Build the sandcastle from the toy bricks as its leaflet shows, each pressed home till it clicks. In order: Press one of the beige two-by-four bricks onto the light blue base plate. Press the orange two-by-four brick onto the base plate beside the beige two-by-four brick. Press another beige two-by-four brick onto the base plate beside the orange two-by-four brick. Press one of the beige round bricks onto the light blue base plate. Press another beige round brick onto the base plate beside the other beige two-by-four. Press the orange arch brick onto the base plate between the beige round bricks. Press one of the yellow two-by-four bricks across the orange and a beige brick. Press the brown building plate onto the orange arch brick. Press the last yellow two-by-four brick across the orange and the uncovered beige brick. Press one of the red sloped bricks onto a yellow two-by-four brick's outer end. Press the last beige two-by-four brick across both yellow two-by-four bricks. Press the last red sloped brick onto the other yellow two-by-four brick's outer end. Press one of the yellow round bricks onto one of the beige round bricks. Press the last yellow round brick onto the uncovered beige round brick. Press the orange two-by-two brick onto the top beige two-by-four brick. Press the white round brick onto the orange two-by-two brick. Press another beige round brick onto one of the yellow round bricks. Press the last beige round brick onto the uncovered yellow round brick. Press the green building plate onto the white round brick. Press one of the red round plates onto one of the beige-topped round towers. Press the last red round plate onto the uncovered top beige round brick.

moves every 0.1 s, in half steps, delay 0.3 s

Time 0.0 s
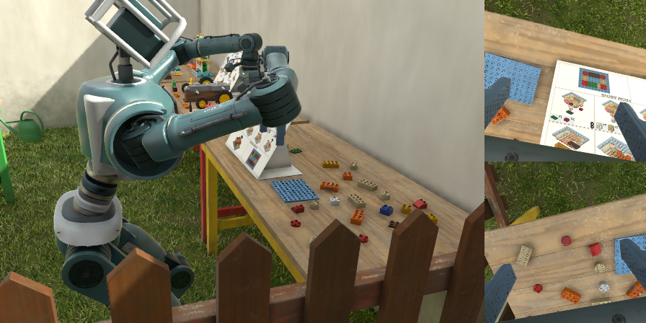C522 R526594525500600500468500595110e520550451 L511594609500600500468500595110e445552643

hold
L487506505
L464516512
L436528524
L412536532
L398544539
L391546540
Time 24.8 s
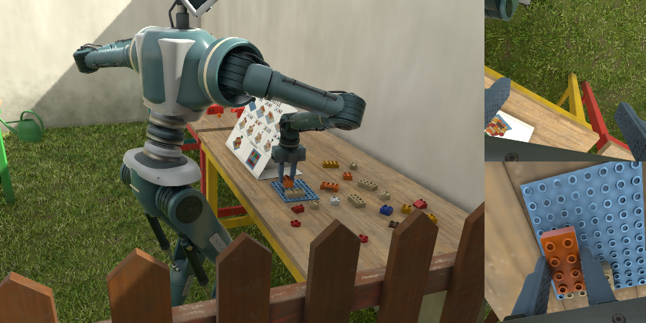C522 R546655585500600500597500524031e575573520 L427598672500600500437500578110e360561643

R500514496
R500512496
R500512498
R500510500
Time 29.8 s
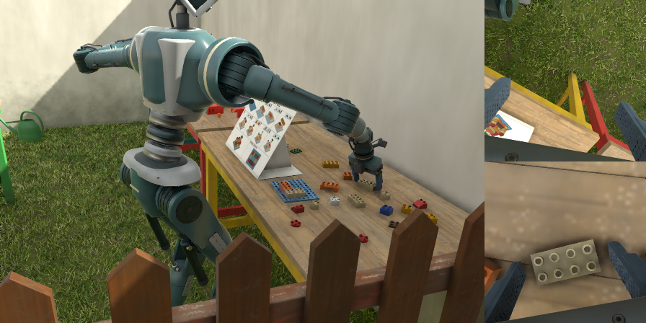C522 R623662596529593522564498423085e572579526 L427598672500600500437500578110e360561643

R500500502500500500490
R498496502500500500490
R488478501500496500490
R474460499498490502500
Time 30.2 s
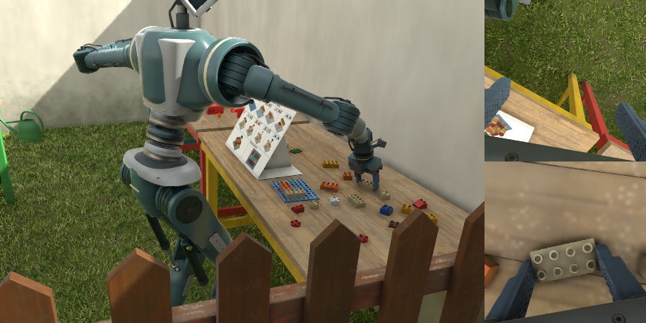C522 R623663596529593522565498424063e572579525 L427597672500600500437500578110e360561643

R442456500496478504500
R409462500496466504500e511470457
R392472498496458504500
R384480497495452506500
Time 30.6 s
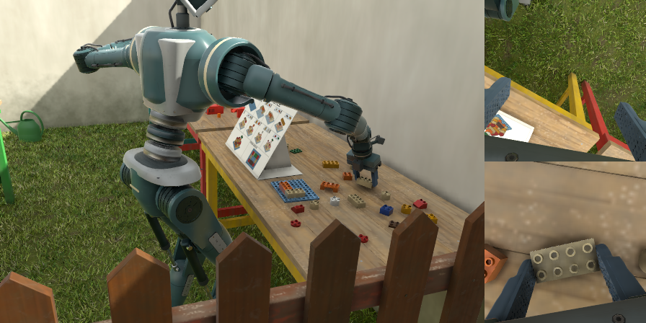C522 R620658596528593523568498426063e573577523 L427598672500600500437500578110e360561643

R383488499497446506500
R385490502499444506500
R383492499500444504500
R383494499502444502500
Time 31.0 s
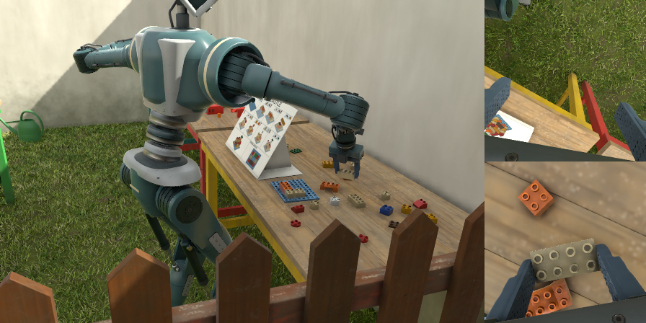C522 R600652596519594527586497448063e575572514 L427598672500600500437500578110e360561643

R383496499504446502500e499500492
R385498500506450503500e500500498
R393502500506458501500e500506504
R403508500506466501500e497512508
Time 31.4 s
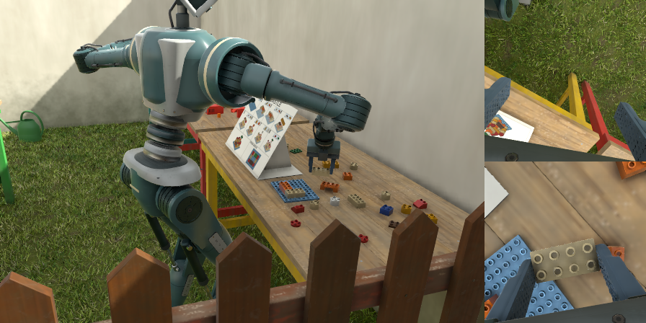C522 R576650597505595531599499487063e574571509 L427598672500600500437500578110e360561643

R430516500506478501500
R456522499504486500500
R480516500
hold
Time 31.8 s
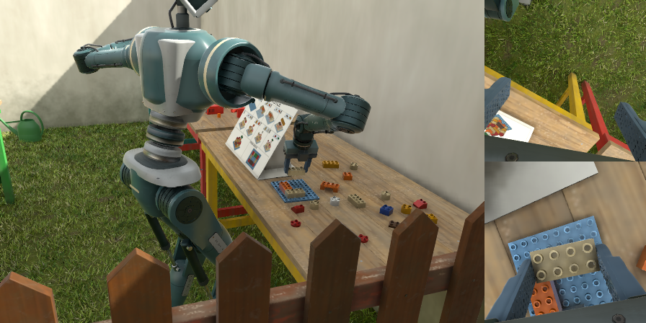C522 R553651597494594535598500518063e574572510 L427597672500600500437500578110e360561643

hold
hold
hold
R500504502
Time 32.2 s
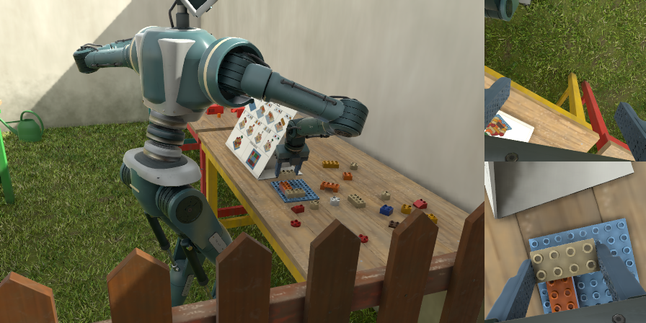C522 R547654597492593536597499524063e573575511 L427598672500600500437500578110e360561643

R500510504
R500518502
R500522500
R500520498
R500516496
R500514498
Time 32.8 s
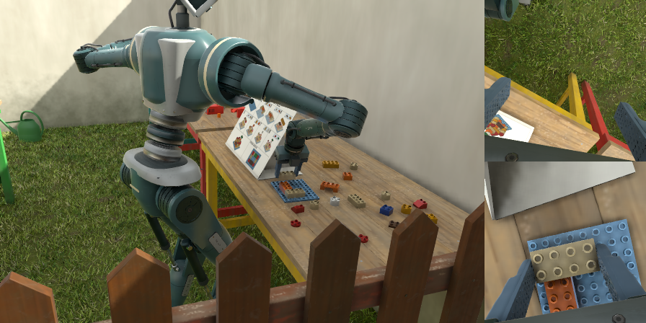C522 R547656597492593536597499524063e573576512 L427598672500600500437500578110e360561643

R500512500
R500508500
R500506500
R500510500
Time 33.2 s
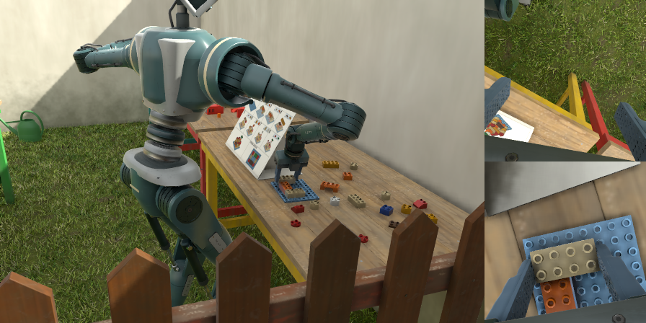C522 R548659597492593536597499524063e573578512 L427597672500600500437500578110e360561643

R500516498
R498522498
R498528496
hold
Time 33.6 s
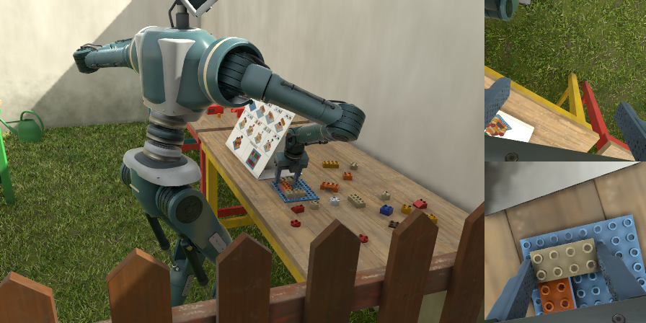C522 R548661597492593536597499524063e572578512 L427597672500600500437500578110e360561643

R498520496
R500510496
R500502498
R500500498
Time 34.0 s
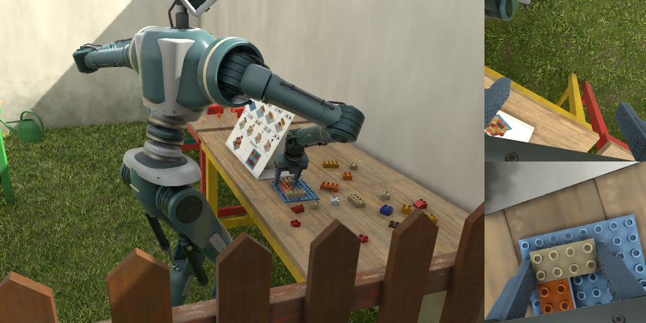C522 R548662597492592537597499524063e572579512 L426598672500600500437500578110e360561643

hold
hold
hold
R500500500498502502512
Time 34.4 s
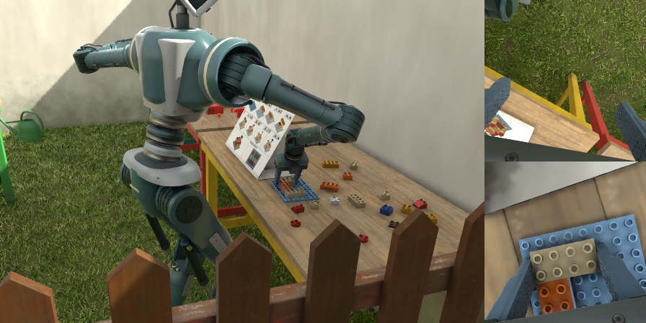C522 R548662597492593537597499524063e572579512 L427598672500600500437500578110e360561643

hold
hold
hold
R500486500
R500462498
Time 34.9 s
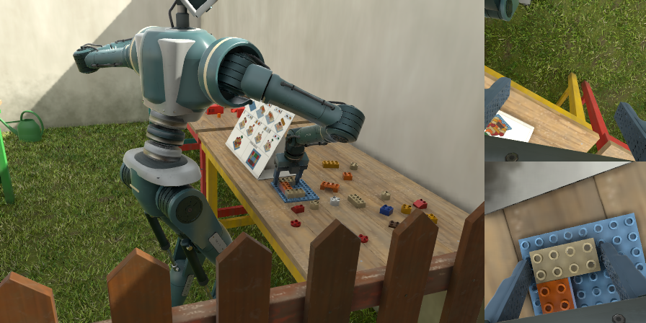C522 R548662597492593536597500523075e572579512 L427597672500600500437500578110e360561643

R510448481496498498475
R526458450489494495500e510456465
R539476418481490492500e507452453
R552494393473488491500e500458446
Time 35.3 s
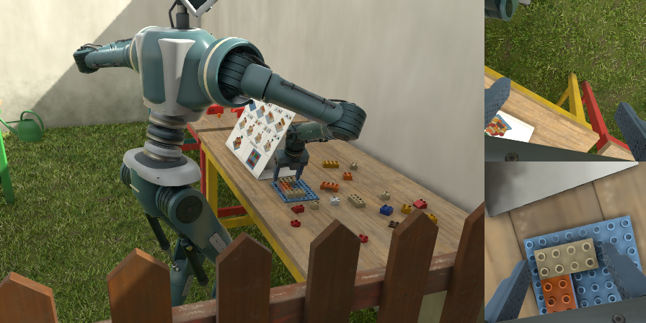C522 R548657597492593536597500523073e573577511 L427597672500600500437500578110e360561643

R557508382467486488500e494468445
R559516380467484488500e492470449
R552522393471486491500
R542530414478492496500
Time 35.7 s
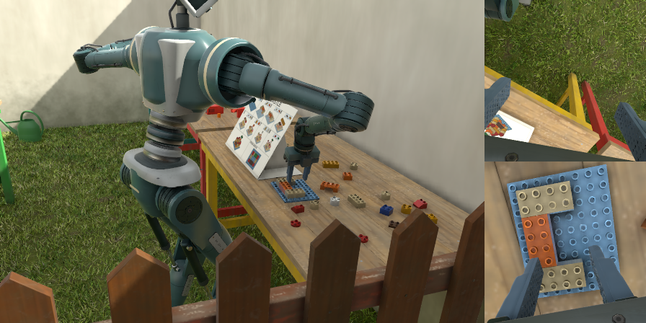C522 R557652578495598520595498530050e574568502 L427598672500600500437500578110e360561643

R526538443486496496500
R511546475494498497500
R503538494
R500520502
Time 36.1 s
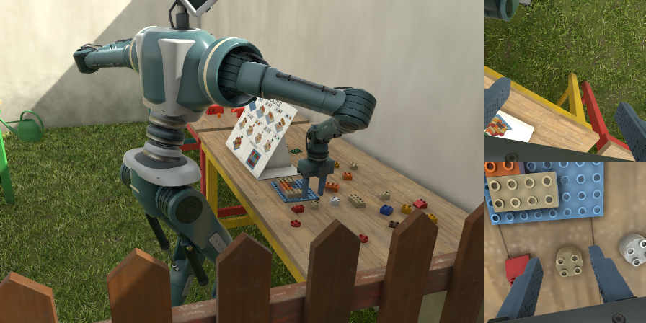C522 R566657557499600502592500538050e572564492 L427597672500600500437500578110e360561643

R500504502500500500500
hold
hold
R500500500500500500460
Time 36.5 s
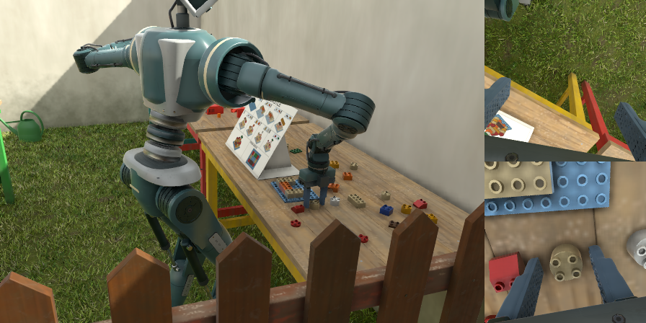C522 R567663556500600500592500539050e571567493 L427597672500600500437500578110e360561643

R500500500500500500460
R500500500500500500460
R500500500500500500461
hold
hold
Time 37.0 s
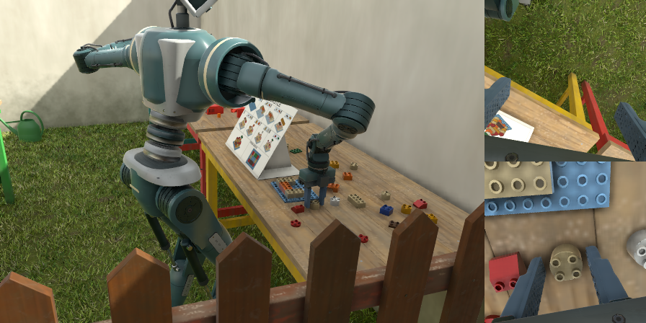C522 R567663556500600500592500539039e571567493 L427598672500600500437500578110e360561643

R500492504500492500500
R499478512500478500500
R497466524500456500500
R496464536500434500500
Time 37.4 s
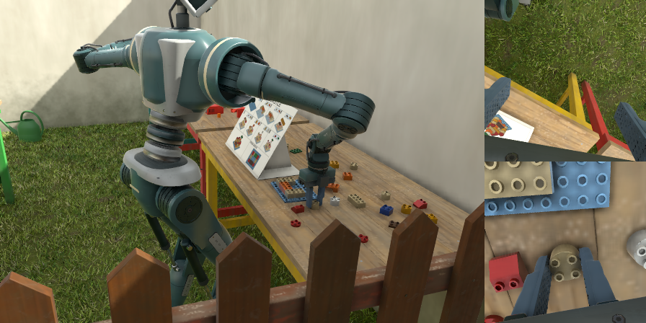C522 R567663556500600500592500539030e571567493 L427598672500600500437500578110e360561643

R496470540500422500500
R497474542500416498500e514486538
R497476542502412498500e514482540
R497480542500412500500
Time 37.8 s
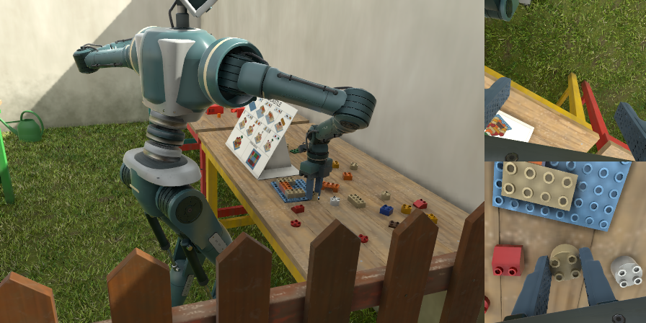C522 R566657560500600500576500564030e573565496 L427597672500600500437500578110e360561643

R495488544500418500500
R495498544500426500500
R496508534502440498500
R498518518502458500500
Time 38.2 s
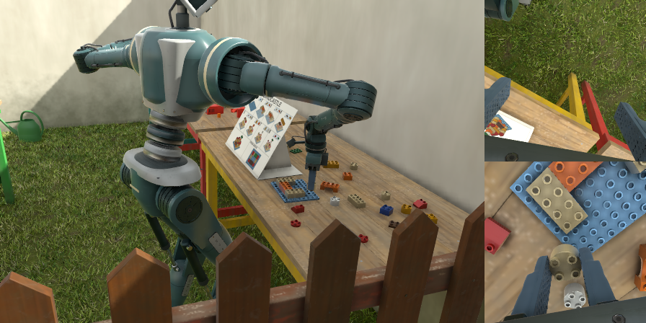C522 R566652570500600500517500599030e576562504 L427598672500600500437500578110e360561643

R499520508500476500500
R500512504500490500500
R500502500
hold
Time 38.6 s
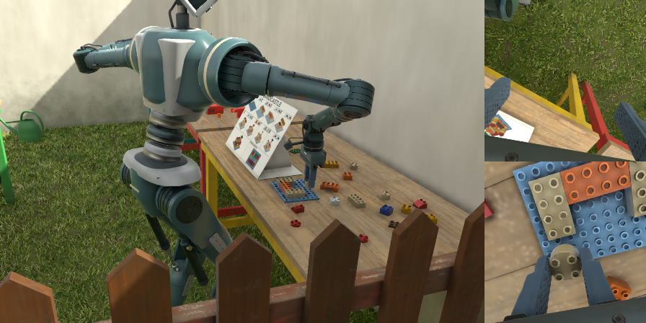C522 R565654576500600500478500598030e577562511 L427598672500600500437500578110e360561643

hold
R500502500500498500500
hold
R500504500
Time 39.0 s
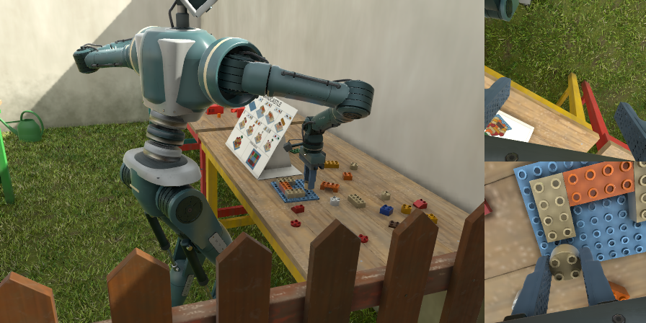C522 R565655577500600500476500597030e577563512 L427597672500600500437500578110e360561643

R500506500
R500512500
R500514500
R498514500
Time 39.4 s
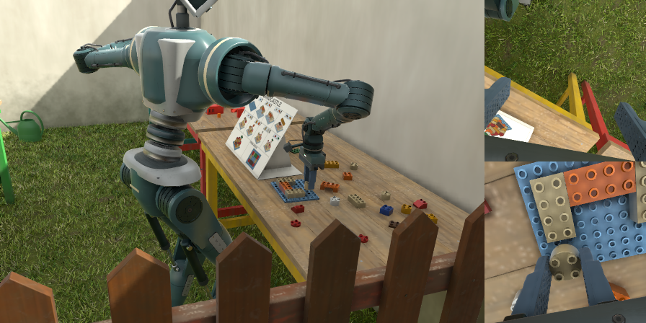C522 R565656577500600500475500597030e577563512 L427598672500600500437500578110e360561643

R496514500
R496514500
R498512500
R500508500
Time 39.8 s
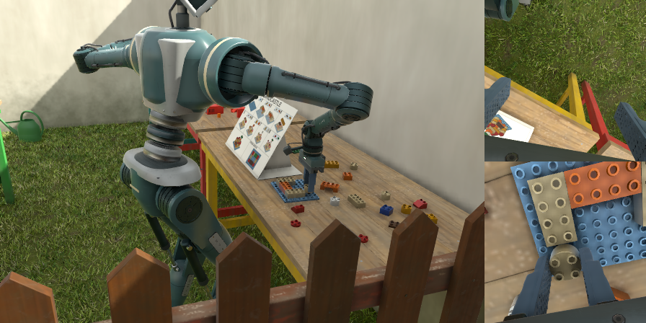C522 R565658576500600500475500597030e576565513 L427598672500600500437500578110e360561643

R500506500
R500510500
R500514498
R498518498
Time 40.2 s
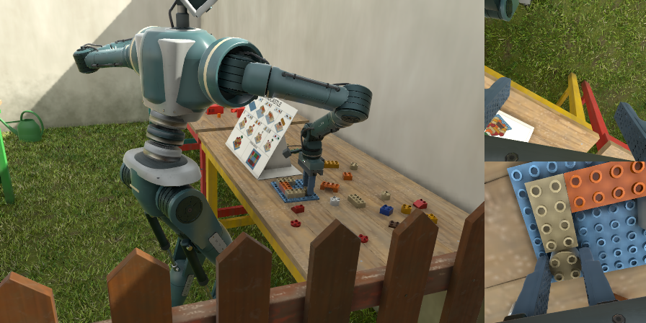C522 R565661576500600500475500597030e576566514 L427598672500600500437500578110e360561643

R498520498
R498518498
hold
R498510498
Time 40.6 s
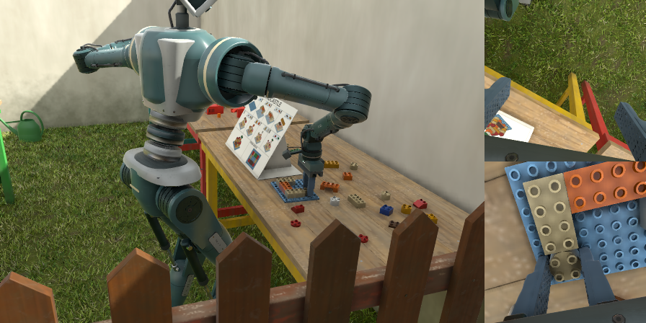C522 R565662577500600500475500597030e576567514 L426597672500600500437500578110e360561643

R500502498
hold
hold
hold
hold
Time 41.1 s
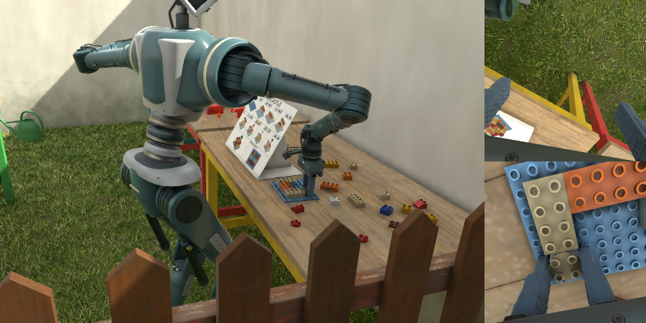C522 R565662577501600500475500597030e576567514 L427598672500600500437500578110e360561643

R500500500500500500513
hold
hold
R500500500
R500488500e504484500
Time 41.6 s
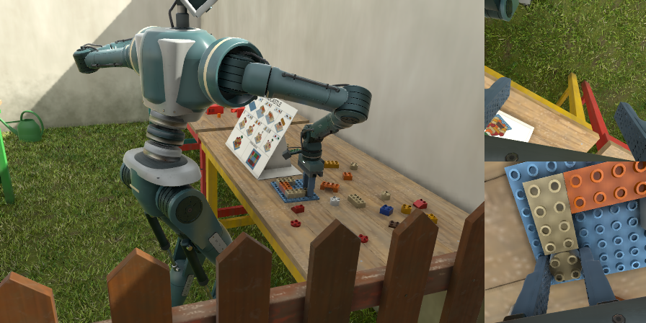C522 R565662576500600500475500597035e576567514 L427597672500600500437500578110e360561643

R502464498e505474492
R513438491500500500513
R531424477
R552416465
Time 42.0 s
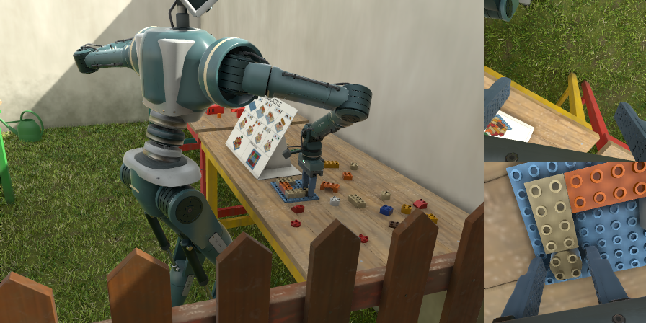C522 R565660576500600500475500597043e576566514 L427598672500600500437500578110e360561643

R565414455
R572416450
R576420446
R580424446
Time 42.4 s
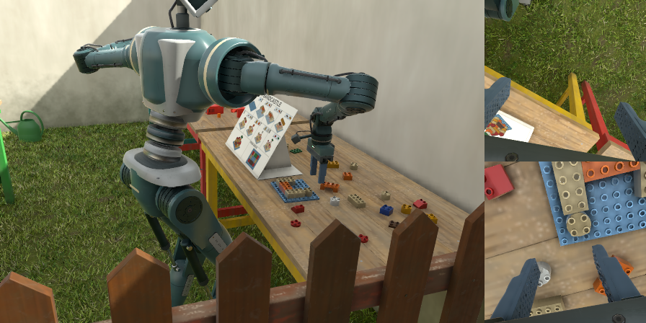C522 R572644571500600500475500597056e576557505 L427597672500600500437500578110e360561643

R581426444498500498500
R576432448
R568444453
R554462462
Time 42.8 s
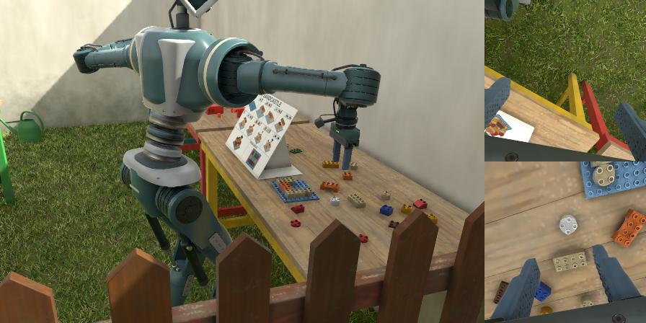C522 R588627559500600500475499597056e572550491 L427598672500600500437500578110e360561643

R541484470
R526496483e498494498
Re500494500
hold
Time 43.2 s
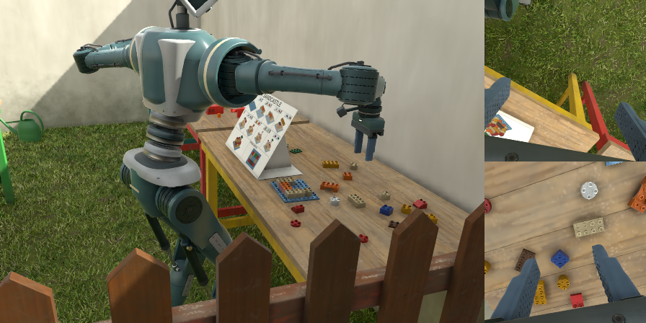C522 R601616550500600500475500597056e569548484 L427597672500600500437500578110e360561643

R500502500
hold
B499502504
B500507518
B500513536
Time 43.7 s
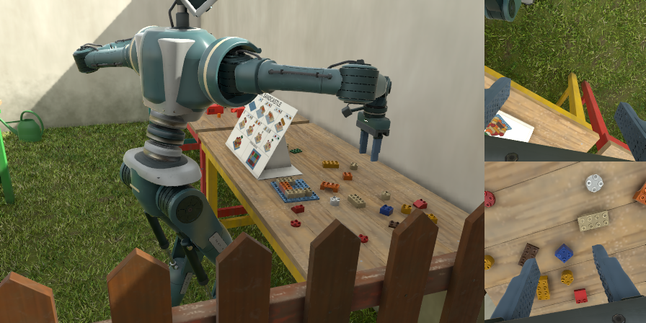C522 R603616548500600500475500597056e569547483 L427598672500600500437500578110e360561643

B500519552
B500523561
B500523561
B500520554
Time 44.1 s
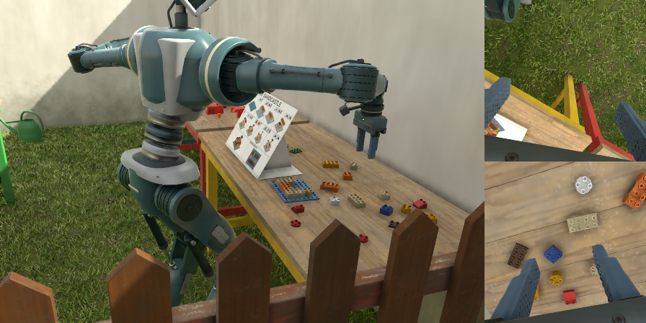C522 R602616557500600500470500595056e571547491 L419597672500600500433500575110e354561640

B500515541
B500509523
B501504512
B504504519
